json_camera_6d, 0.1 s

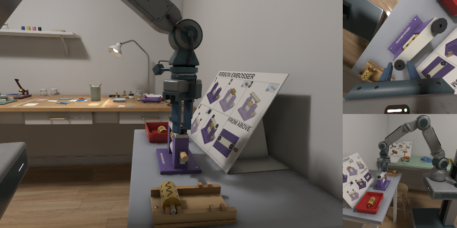R 28 33 600, -2 98 19, 58 -14 80, 40. Camera 274, 3 -98 -20
{"arm": {"position": [0.028, 0.033, 0.600], "rotation": [-0.815, -0.129, 0.564, 0.579, -0.143, 0.803], "gripper": 0.040}}

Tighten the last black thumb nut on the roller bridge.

{"arm": {"position": [0.028, 0.033, 0.601], "rotation": [-0.993, -0.047, 0.113, 0.119, -0.182, 0.976], "gripper": 0.040}}
